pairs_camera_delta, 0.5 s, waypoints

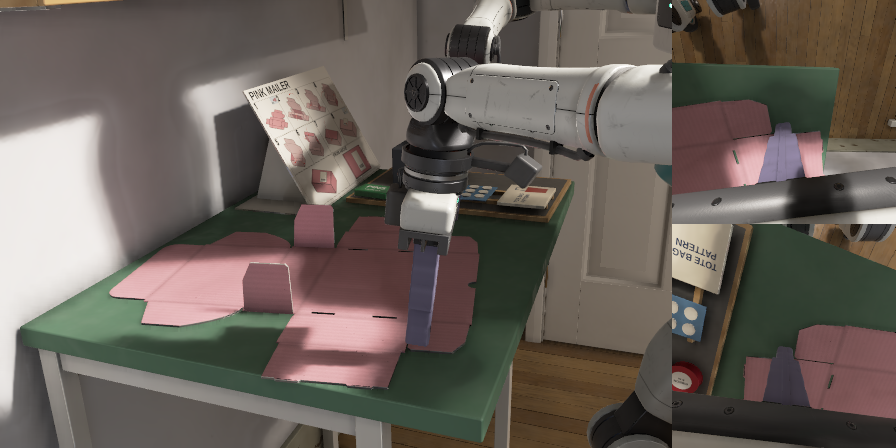R 184 -20 1121, -6 93 35, -23 33 -91, 0. L 89 116 751, -5 93 35, -23 33 -91, 0. Camera 1200, -5 -94 -33

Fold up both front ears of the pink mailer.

R: position x=-1 y=+25 z=+3 rotation rx=+0.0 ry=+0.0 rz=-0.1 | L: position x=+3 y=+21 z=+15 rotation rx=+0.1 ry=+0.0 rz=+0.0 grip=+1
